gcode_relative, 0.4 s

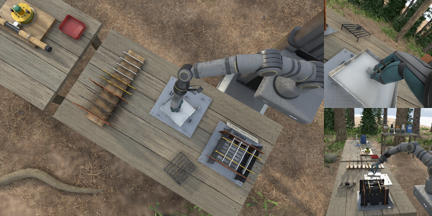R 441 -413 874, 10 25 -96, 99 -13 7, 0, tips 14 34 104, 18 44 104, 5 43 105. Base. Camera 610 -407 1919, -12 -7 -99, -51 86 0

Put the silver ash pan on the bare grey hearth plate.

G91 G1 X-18.5 Y4.6 Z-9.2 A-0.1 B-0.3 C9.5 S0.5
